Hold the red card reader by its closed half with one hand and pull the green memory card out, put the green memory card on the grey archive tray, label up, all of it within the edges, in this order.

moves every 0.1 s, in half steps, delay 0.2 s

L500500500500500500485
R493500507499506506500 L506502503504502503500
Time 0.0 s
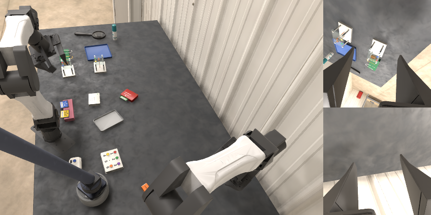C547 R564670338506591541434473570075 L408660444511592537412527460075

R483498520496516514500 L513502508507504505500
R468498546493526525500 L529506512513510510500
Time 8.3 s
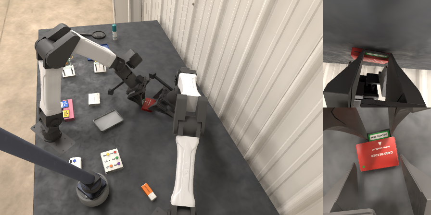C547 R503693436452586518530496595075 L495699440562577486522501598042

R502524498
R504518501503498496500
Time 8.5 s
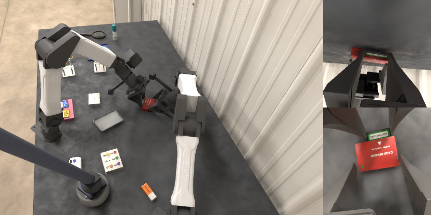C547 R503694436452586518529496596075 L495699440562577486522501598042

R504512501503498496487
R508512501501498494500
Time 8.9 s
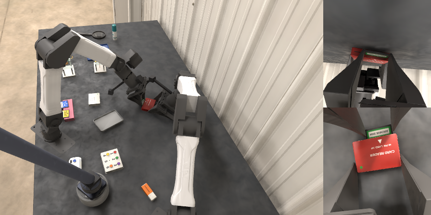C547 R503697436453586518529495596069 L495699440562577485522501598042

hold
R507514495499500494490
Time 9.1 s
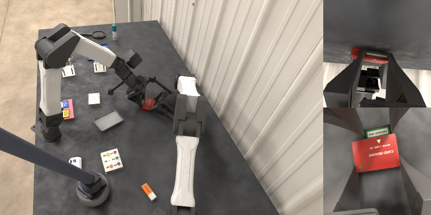C547 R503697436453586518529495596069 L495699440562577485522501598042

hold
hold
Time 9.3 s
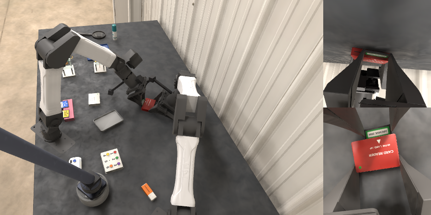C547 R503697436453586518528496596069 L495699440562577485522501598042

R525524491494502485500 L485508504499498506500
R540536485491504479500 L465518505500494516500
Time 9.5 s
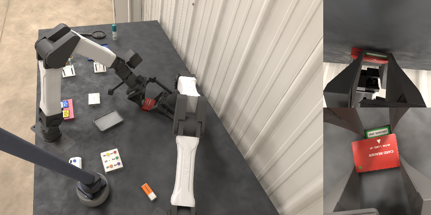C547 R503697436452586518528495596069 L495699440562577485522501598042

R551542483487506474500 L449524505499492524500
R557546479486506472500 L435530503498490530500
R559548480486506470500 L425532504498490532500
R559548480486506468500 L417532503497490534500
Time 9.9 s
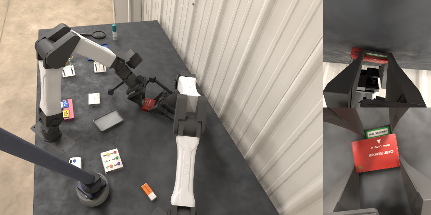C547 R504698436453586518529496596069 L495699441562577486521501598042

L412530506500490532500
L408528508500490530500
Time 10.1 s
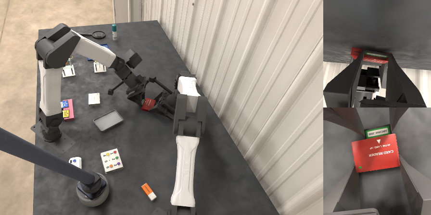C547 R504698436453586518529496596069 L494699441562577485521502598042

L412524508500490528500
R549546482 L434512507502498516500
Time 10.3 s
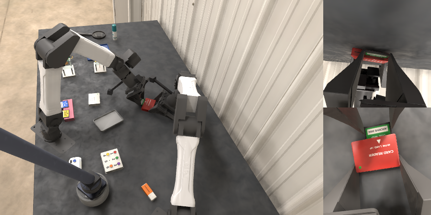C547 R505698436453587518530497595069 L492699441562577485520503598042

R536540487490504472500 L451506503503502508500
R528534490493502477500 L463496503502506500500
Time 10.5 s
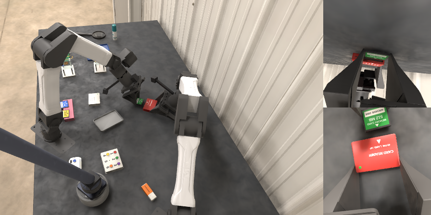C547 R506698435453587517530497595069 L487700443560579487517503598042

R517528492494500481500 L475484503501508492500
R507520495498498486500 L488472502500510484500
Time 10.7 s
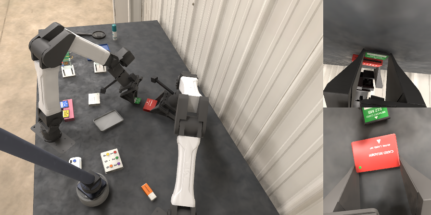C547 R506698435453587517530497595069 L485700443560579487517503598042

R498516498499498490500 L496468499499510480500
R498512500501498494500 L501470494
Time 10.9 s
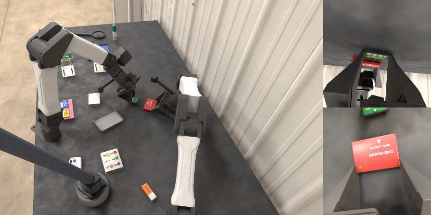C547 R505698435453587517529497596069 L482699444560579488518502598042

R498512500 L503480492498506488500
hold
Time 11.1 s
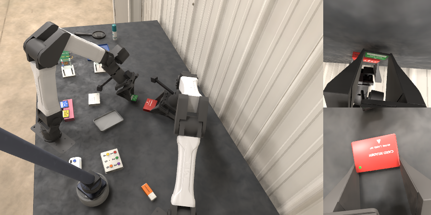C547 R505698435453587517529496596069 L482697445564576487519501598042

hold
hold
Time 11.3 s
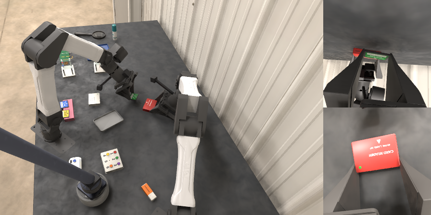C547 R504698435453586517529496596069 L482695445565574486520500598042

R502508498501498496510 L483478474495518495500
R500504498500498498500 L466462451491534493500
